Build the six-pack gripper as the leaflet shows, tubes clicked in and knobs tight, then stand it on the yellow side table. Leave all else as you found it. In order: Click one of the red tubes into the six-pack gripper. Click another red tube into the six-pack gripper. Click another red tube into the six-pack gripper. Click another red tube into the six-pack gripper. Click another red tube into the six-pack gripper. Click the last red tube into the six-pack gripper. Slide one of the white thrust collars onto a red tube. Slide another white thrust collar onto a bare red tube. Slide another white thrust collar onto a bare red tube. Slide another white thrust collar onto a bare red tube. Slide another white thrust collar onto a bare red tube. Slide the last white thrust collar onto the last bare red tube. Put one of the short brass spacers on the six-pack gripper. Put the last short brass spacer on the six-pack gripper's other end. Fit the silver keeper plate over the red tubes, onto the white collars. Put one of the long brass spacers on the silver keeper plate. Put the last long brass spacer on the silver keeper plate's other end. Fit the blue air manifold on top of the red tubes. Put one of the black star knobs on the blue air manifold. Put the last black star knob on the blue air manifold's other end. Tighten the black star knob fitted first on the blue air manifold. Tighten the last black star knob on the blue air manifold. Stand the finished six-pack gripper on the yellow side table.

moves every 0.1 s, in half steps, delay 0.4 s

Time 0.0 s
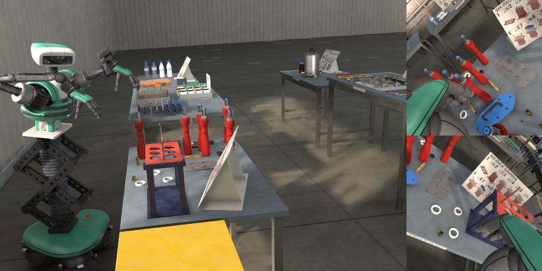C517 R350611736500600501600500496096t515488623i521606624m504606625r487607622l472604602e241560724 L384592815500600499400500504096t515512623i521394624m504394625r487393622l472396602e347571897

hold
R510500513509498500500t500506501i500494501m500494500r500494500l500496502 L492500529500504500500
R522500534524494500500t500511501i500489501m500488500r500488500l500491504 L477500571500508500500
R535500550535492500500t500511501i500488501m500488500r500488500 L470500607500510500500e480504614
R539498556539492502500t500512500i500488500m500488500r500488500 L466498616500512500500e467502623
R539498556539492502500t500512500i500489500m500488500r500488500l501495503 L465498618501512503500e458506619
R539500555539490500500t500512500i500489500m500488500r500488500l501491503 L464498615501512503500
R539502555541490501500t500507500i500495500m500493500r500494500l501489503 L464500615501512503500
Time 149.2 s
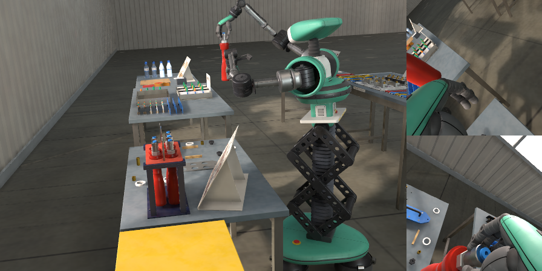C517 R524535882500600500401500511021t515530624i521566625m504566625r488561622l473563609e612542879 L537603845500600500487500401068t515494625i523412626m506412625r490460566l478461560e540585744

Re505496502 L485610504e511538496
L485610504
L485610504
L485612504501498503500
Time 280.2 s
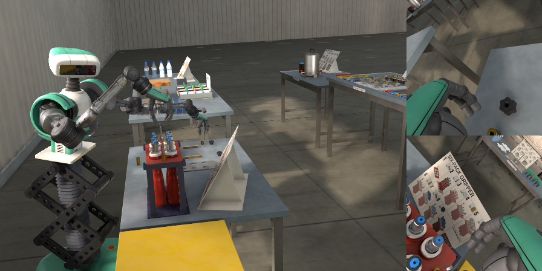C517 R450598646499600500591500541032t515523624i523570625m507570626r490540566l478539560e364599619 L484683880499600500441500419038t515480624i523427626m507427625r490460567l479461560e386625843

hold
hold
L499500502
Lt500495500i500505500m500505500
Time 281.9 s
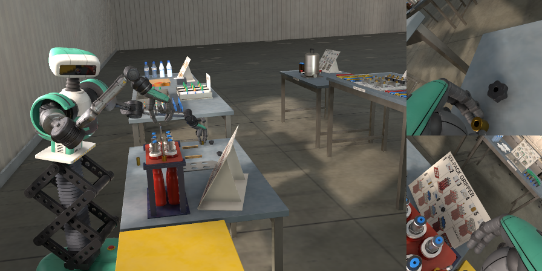C517 R450598646499600500591500541032t515523624i523570625m507570626r490540566l478539560e364599619 L483693881500600500441500419014t515470625i524441626m506441626r490460567l479461560e387628841

L500498500t501488497i499506498m499503498r500500497
L500494500i499507498m499504498r500500497l501499497
L499478497r500500497
L498454495m500505498r500500497l500500498
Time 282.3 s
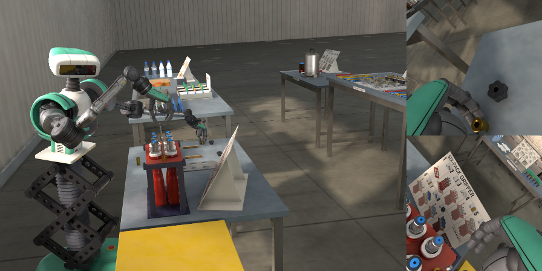C517 R450598646499600500591500541032t515523624i523570625m507570626r490540566l478539560e364599619 L483694881500600500441500419012t515469625i524441626m507442625r490460565l479461559e387628841

L492440473500510500500t502489497r500500497l500500498
L484440436500526500500t502488496i498508497l500500498e450474550
L476446406500536500500t502486496m500505498r500499497l500499498e442468553
L471450393499540502500t502485495i498509496m500506497l500499498e447462546
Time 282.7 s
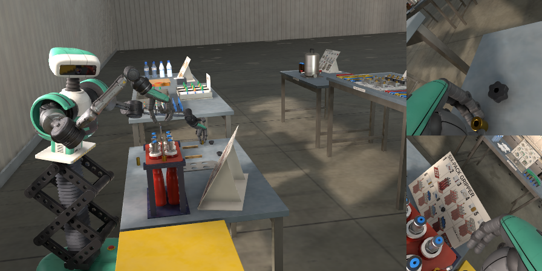C517 R450598646499600500591501541032t515523624i523570625m507570626r490540566l478539560e364599619 L483691881500600500441500419011t514468624i524442626m506442625r490460561l479460555e385627843

L471448391497542501500i498509497
L473450392497542501500r499499499
L476448391497542501500t502486496r499499499l500499499
L474450390497542501500
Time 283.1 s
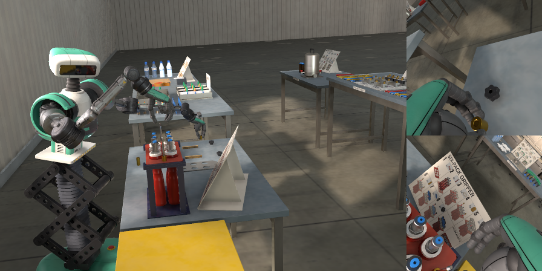C517 R450598646499600500591501541032t515523624i523570625m507570626r490540566l478539560e364599619 L480679868501600501428501431011t515468624i524442626m506442625r490459558l479460553e375621852

L473448392497542501500
L475448393497542501500r500499499
L475448393499542502500
L475448393500542500500
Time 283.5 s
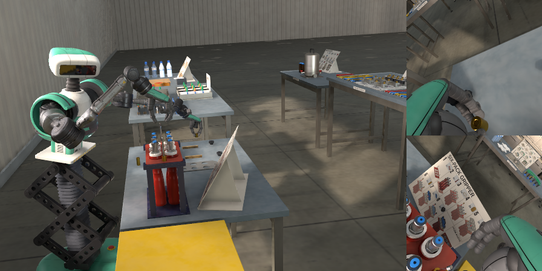C517 R450598646499600500591501541032t515523624i523570625m507570626r490540566l478539560e364599619 L475669846500600501411501454011t515467624i524442626m506442625r490458557l478459551e370614857

L476446391498542499500
L476446391497542501500
L476446391497542501500
L475448393500542500500
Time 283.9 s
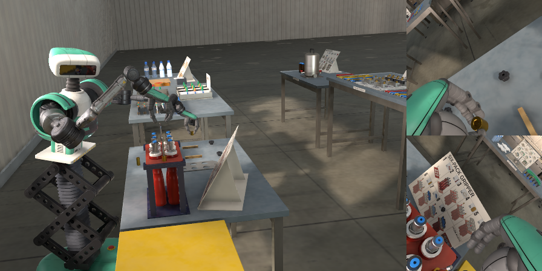C517 R450598646499600500591500541032t515523624i523570625m507570626r490540566l478539560e364599619 L469660825500600501402500481011t515468624i524442626m506442625r490458556l478458551e369611858

L475448393500542500500
L475448393500542500500e546522470
L476448391497542501500e551520463
L475448393497542501500
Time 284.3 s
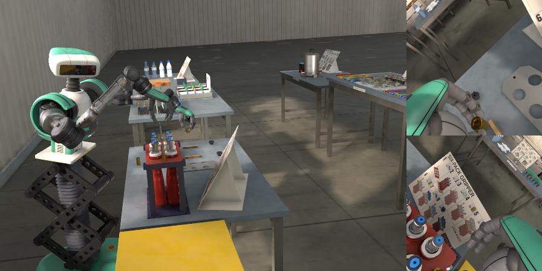C517 R450598646499600500591500541032t515523624i523570625m507570626r490540566l478539560e364599619 L464649803500600500400500509011t515468624i524442626m506442625r490458556l478458551e373614855

L475448393498542499500
L475450393500540500500
L475448393500540500500
L475448393500540500500
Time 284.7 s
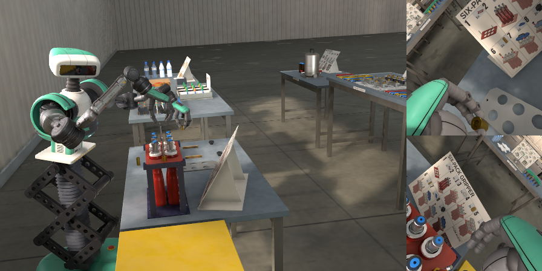C517 R450598646499600500591501541032t515523624i523570625m507570626r490540566l478539560e364600619 L460641784500600501406500534011t515468624i524442626m506442625r490458556l478458551e381618851

L474448395500542500500t503488497m500505498r500499500
L474448395500542500500
L474448395498540499500
L475448393498540499500m499504498
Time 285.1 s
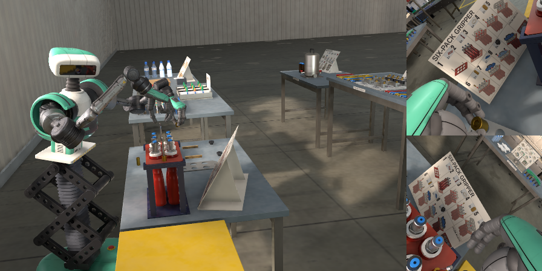C517 R450598646499600500591500541032t515523624i523570625m507570626r490540566l478539560e364599619 L455630763500600500419500559011t515468624i524442626m506442625r490458556l478458551e393621839

L475450393498540499500
L474450395500540500500
L474450395500540500500t501486495i498510496
L472448394500542500500t501485495m500505498
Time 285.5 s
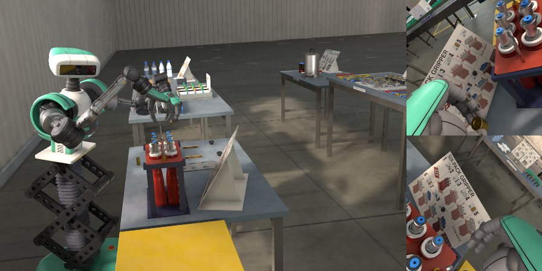C517 R450598646499600500591500541032t515523624i523570625m507570626r490540566l478539560e364599619 L450619739500600500442500581011t516468625i524442626m507443625r490457556l478458551e408618819

L477464404498536499500
L482492427498528499500
L489512456498516499500
L495510482498508499500
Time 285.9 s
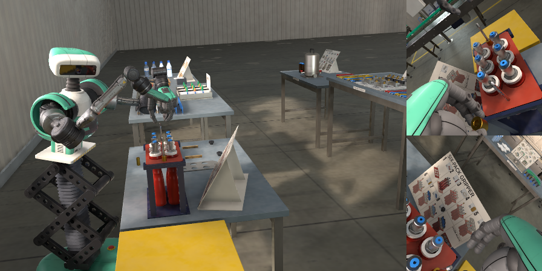C517 R450598646499600500591501541032t515523624i523570625m507570626r490540566l478539560e364599619 L445609718500600501467499594010t515468624i524442626m506443625r490457556l478458551e415610799

hold
hold
hold
L499508497
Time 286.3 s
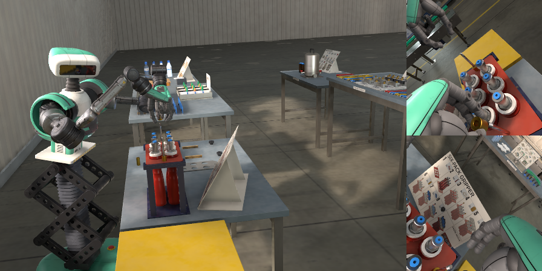C517 R450598646499600500591500541032t515523624i523570625m507570626r490540566l478539560e364599619 L442608704500600501484499599010t515468624i524442626m506443625r490457556l478458551e416608791

L499518497
L498522499
L500518500
hold
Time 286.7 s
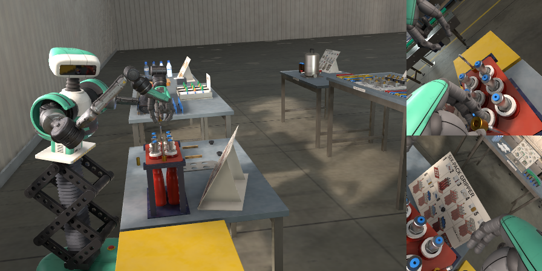C517 R450598646499600500591500541032t515523624i523570625m507570626r490540566l478539560e364599619 L442608704500600500484500599010t515468624i524442626m506443625r490457556l478458551e416609791

L500504500
hold
hold
L500520500e498508510
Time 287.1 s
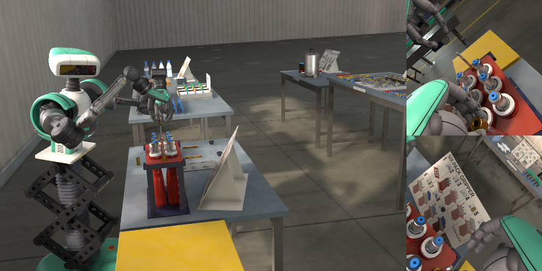C517 R450598646499600500591500541032t515523624i523570625m507570626r490540566l478539560e364599619 L442612704500600500484500599010t515468624i524442626m506443625r490457556l478458551e415611791

L500542500e495520515
L500564500
L500570500
L500574500
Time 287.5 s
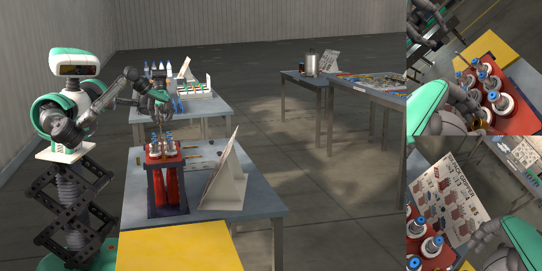C517 R450598646499600500591500541032t515523624i523570625m507570626r490540566l478539560e364599619 L442612704500600500484500599010t515468624i524442626m506443625r490457556l478458551e415612792

L498572499
L498562499
L500546500
L500524500
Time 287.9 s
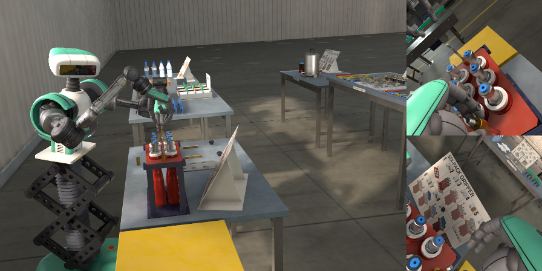C517 R450598646499600500591500541032t515523624i523570625m507570626r490540566l478539560e364599619 L442625704500600500484500599010t515468624i524442626m506443625r490457556l478458551e413619796

hold
hold
L500504500
hold
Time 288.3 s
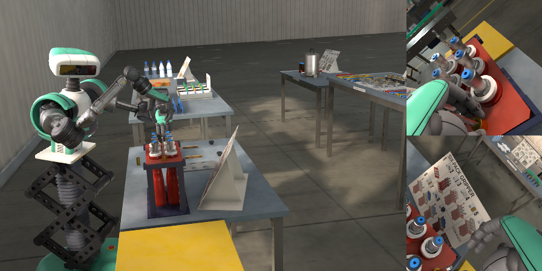C517 R450598646499600500591500541032t515523624i523570625m507570626r490540566l478539560e364599619 L442635704500600500484500599010t515468624i524442625m506443625r490457556l478458551e411623797

Lt501493498i499505498m500502499
Lt500501500i500501500m500501500
Li500499500m500499500
Lt500501500i500498500m500498500
Lt500501500i500497500m500497500
Lt500502500i500497500m500497500
Lt500508500i500490500m500489500r500502503l501502502
L500502500499500502500t501508500i499490500r500501503l501503503
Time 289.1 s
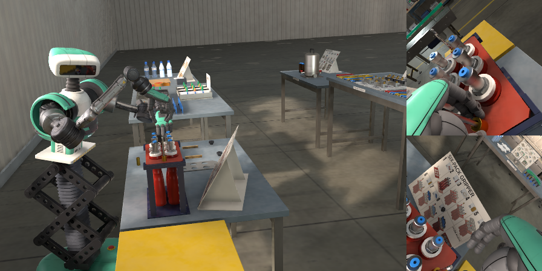C517 R450598646499600500591500541032t515523624i523570625m507570626r490540566l478539560e364599619 L441636704501600500484500599014t514470624i524441626m506442625r490457556l478458551e411624797

Lt501505500r500502507l500501504
Lt500501500m500494501l500501503
Lt500499500m500494501r500500504
Lm500493502r500500502l500500502
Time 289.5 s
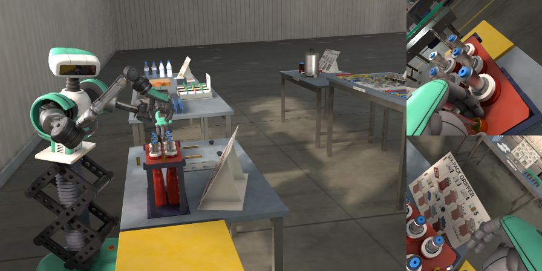C517 R450598646499600500591500541032t515523624i523570625m507570626r490540566l478539560e364599619 L441636704500600500484500599028t514476625i524433626m506435624r490458558l479460553e411624797

L502488501r500500502l500500502
L502462501m500493502
L503430499m500494501l501500502
L501408498m500500499r500501501
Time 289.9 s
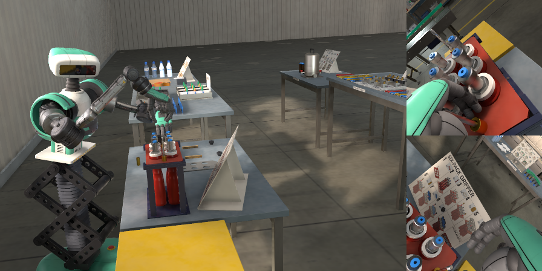C517 R450597646500600500591500541032t515523624i523570625m507570626r490540566l478539560e364599619 L441636704500600500484500599031t515477624i523429626m506433624r490459563l478461556e411624797

L500400500m500503499l501500502
L497398501
L499418502l500500501
L500456500m500501500
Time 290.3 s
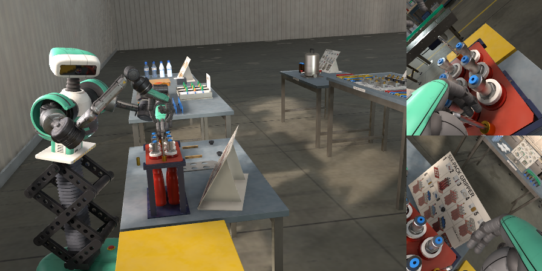C517 R450598646499600500591501541032t515523624i523570625m507570626r490540566l478539560e364599619 L442627704500600500484500599035t515477624i523429626m506426626r490459565l479461558e412621796

L500488500
hold
hold
hold
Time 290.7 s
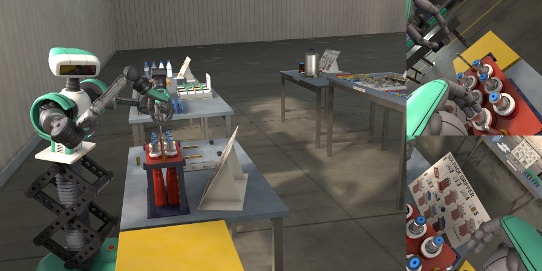C517 R450598646499600500591500541032t515523624i523570625m507570626r490540566l478539560e364599619 L441609704500600499484500599033t515477624i523429626m506429625r490460566l479461560e415610791

Lt500504501i500495501m500504498
Lt500514502i498484502m499517487
Lt500526500i494474500m499526469
Lt500530498i493473498m500523460
Lt500523497i494480496m501510467
Lm501501479
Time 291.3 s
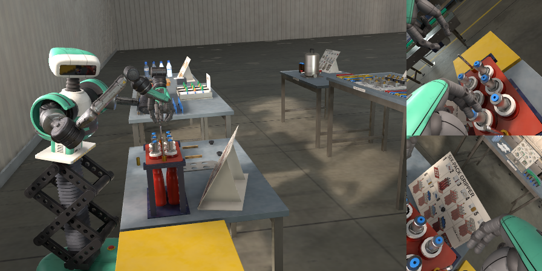C517 R450598646499600500591500541032t515523624i523570625m507570626r490540566l478539560e364599619 L441609704500600500484500599037t515481626i523423627m506435622r490460566l479461560e415610791

Lm501500490
Lm500500495
hold
hold
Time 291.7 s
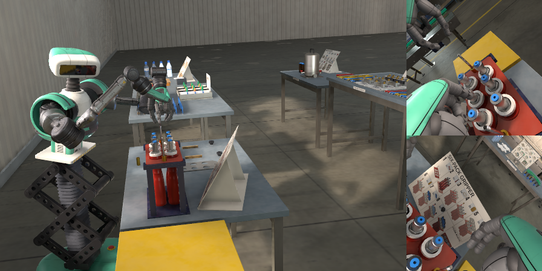C517 R450598646499600500591500541032t515523624i523570625m507570626r490540566l478539560e364599619 L441609704500600500484500599070t515511623i516395624m506457579r490460566l479461560e415610791

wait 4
L523516536t500493502i499509502
L547532571t500487502i499514502
L563544595t500485500i500517497
L563544595t500489498i500512494e487520564
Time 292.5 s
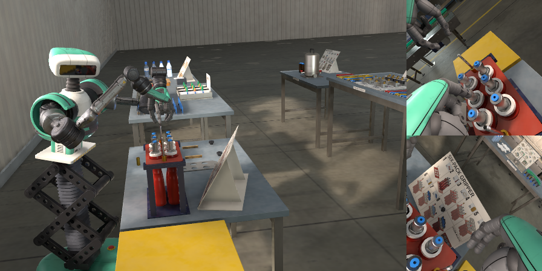C517 R450598646499600500591500541032t515523624i523570625m507570626r490540566l478539560e364599619 L441609704500600500484500599072t515512623i516394624m506457574r490460566l479461560e416610791

L562544593t500492493i500511486e486516562
L561544590t500490487i501511486
L557548589t501489485i502510489
L553554589t501490488i501503495
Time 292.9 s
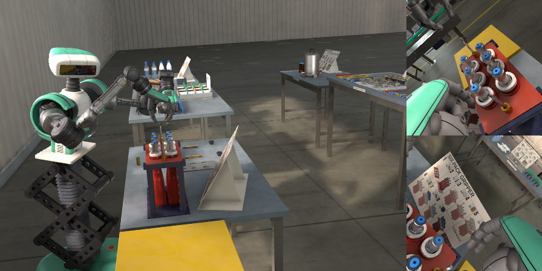C517 R450598646499600500591500541032t515523624i523570625m507570626r490540566l478539560e364599619 L450615717500600499484501599050t515498624i515411624m506457574r490460566l479461560e414613799

L548562589t500495494i500502499
L543570587t500497498i500502500
L536576582i500501499
L532580577t500496499i500503499m500500499r500500499l500500499
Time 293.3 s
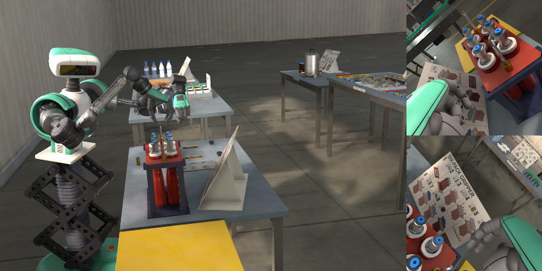C517 R450598646499600500591500541032t515523624i523570625m507570626r490540566l478539560e364600619 L463626738500600499484501599029t516484609i517425608m506457574r490460566l479461560e410618813

L528586576t500499500i500501500m500500501r500499500l501500500
L524590574t500497499i500504499m500500499r500500499l500500499
L519592572t501500500i500499500m500500501r500500501l500500501
L514596567501502498500
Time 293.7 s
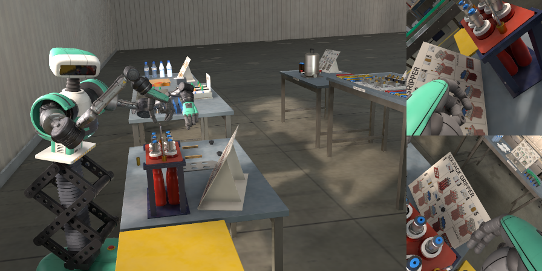C517 R450598646499600500591500541032t515523624i523570625m507570626r490540566l478539560e364600619 L471641754500600500484500599025t516481607i516426607m506457574r490460566l479461560e405623820

L508598562
L504600556
L502592540e483518508
L499578522
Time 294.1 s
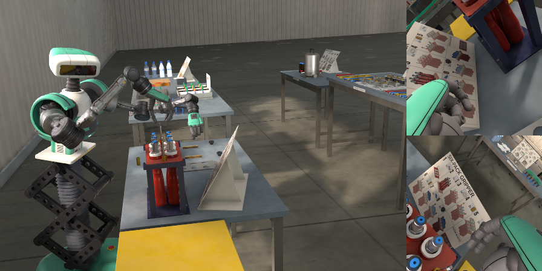C517 R450598646499600500591500541032t515523624i523570625m507570626r490540566l478539560e364600619 L475660769500600500485500599023t517479606i517427607m506457574r490460566l479461560e400628825

L500546509
L499520502
hold
hold
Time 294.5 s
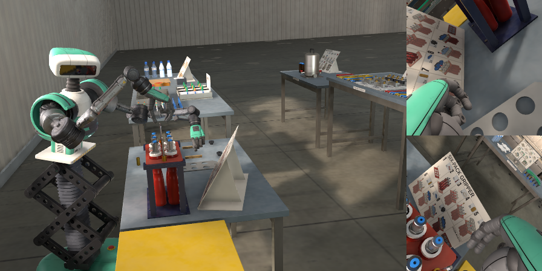C517 R450598646499600500591500541032t515523624i523570625m507570626r490540566l478539560e364600619 L476676777500600500485500599023t517480606i517426607m506457575r490460566l479461560e397632826

hold
L498534504
L495570507
L494590508
L497578507500498500500
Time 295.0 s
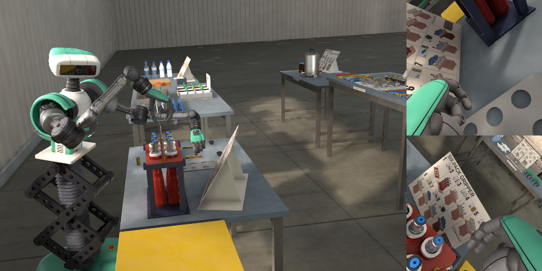C517 R450598646499600500591500541032t515523624i523570625m507570626r490540566l478539560e364599619 L476681778500600500485500599023t517480606i517426607m506457575r490460566l479461560e396633826

L498560504
L497540501
L498518499
L499508502
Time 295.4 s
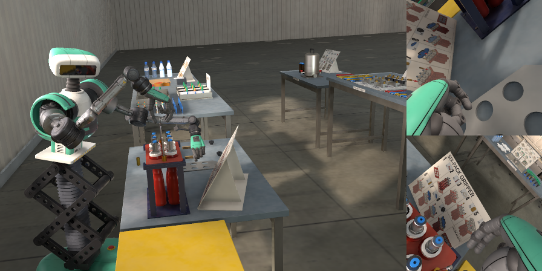C517 R450598646499600500591500541032t515523624i523570625m507570626r490540566l478539560e364599619 L475694779500600500485500599023t517480606i517426607m506457575r490460566l479461560e395637823

Lt499500500
hold
Lt499499500i500500501
L499506502t500494500i500504501
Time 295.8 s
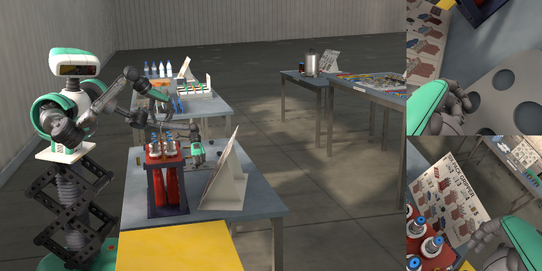C517 R450597646500600500591500541032t515523624i523570625m507570626r490540566l478539560e364599619 L475700779500600500485500599024t517480606i517426607m506457575r490460566l479461560e395638821

L499502502
Li500505501
Li500505501
Lt499503500i500505501
Li500505500
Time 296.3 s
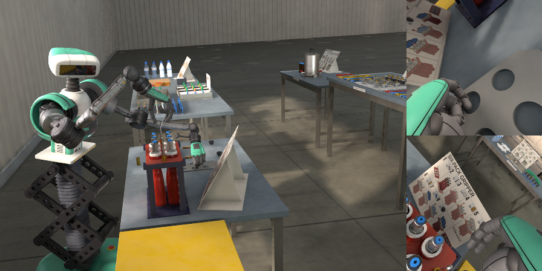C517 R450598646499600500591500541032t515523624i523570625m507570626r490540566l478539560e364599619 L475700779500600501485500599021t517478607i517428607m506457575r490460566l479461560e395638821

Li501505500
Li501505500
Lt500497499i500503499m500500499r500500499l500500499
Lt501487496i502510495m500500497r500500497l500500498
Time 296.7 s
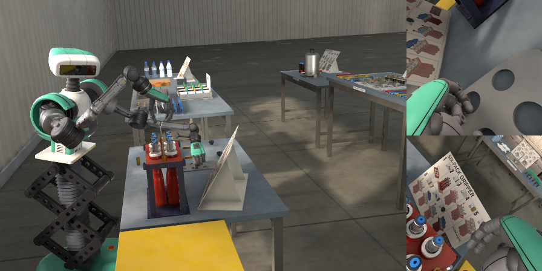C517 R450598646499600500591500541032t515523624i523570625m507570626r490540566l478539560e364599619 L475700779500600500485500599016t517476607i517434608m506457575r490460566l479461560e395638821

Lt502479492i503517490l501500497
L501500503t502478491i504519488m500500497r500500497
Lt501478490i503521487m500500497r500500497l501499497
Lt501478490i501522487m500500497r500500497
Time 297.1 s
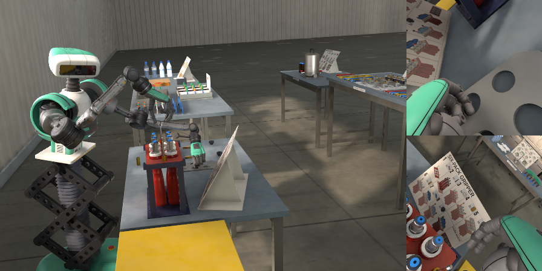C517 R450598646499600500591500541032t515523624i523570625m507570626r490540566l478539560e364599619 L475700779500600500485500599016t517477607i518437608m506457574r490460566l478461560e395639821

Lm500500497r500500497l501500498
Li504523486m500500497r500500497l500500498
hold
Li504523485m500500497r500499497l500500498
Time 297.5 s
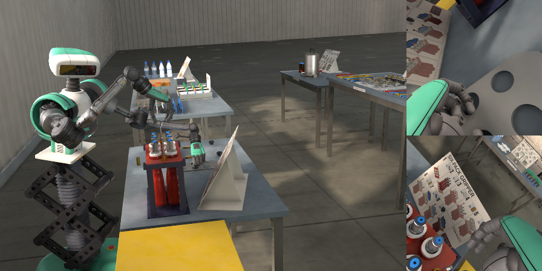C517 R450598646499600500591500541032t515523624i523570625m507570626r490540566l478539560e364599619 L475700779500600500485500599012t517473607i519437608m506456570r490460562l479460556e395638822

hold
Lt503478488i505522485m500500497l500499498
hold
Lm500499498r499499499
